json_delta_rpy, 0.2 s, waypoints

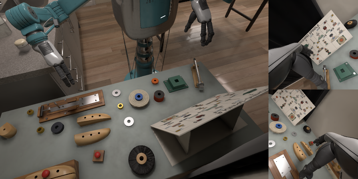R 382 -567 261, -1 0 -100, 98 19 0, 96, tips 15 -12 123, 21 106 124, 4 106 125. L 474 -8 302, 0 0 -100, -100 0 0, 96, tips 15 12 123, 21 -106 124, 4 -106 125. Base. Camera 865 -467 661, -56 22 -80, 43 90 -5

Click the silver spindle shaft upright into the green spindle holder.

{"right": {"position": {"x": 0.0, "y": 0.0, "z": -20.0}, "rotation": {"roll": 0.0, "pitch": -0.2, "yaw": -0.6}, "thumb": {"thumb_x": 0.0, "thumb_y": 0.1, "thumb_z": 0.0}}, "left": {"position": {"x": -0.2, "y": 0.1, "z": -20.0}, "rotation": {"roll": 0.0, "pitch": -0.1, "yaw": 0.0}}, "base": {"forward": -0.2, "left": -0.1, "turn_left": 0.0}}
